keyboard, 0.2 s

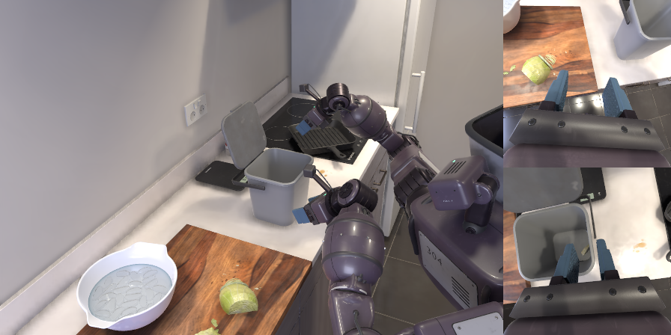R 147 687 1420, -58 74 33, 50 0 87, 30. L 109 691 944, -58 58 57, 70 -1 72, 54. Camera 981, -2 51 86, 100 5 0

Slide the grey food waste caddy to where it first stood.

R> d9 r10 s4
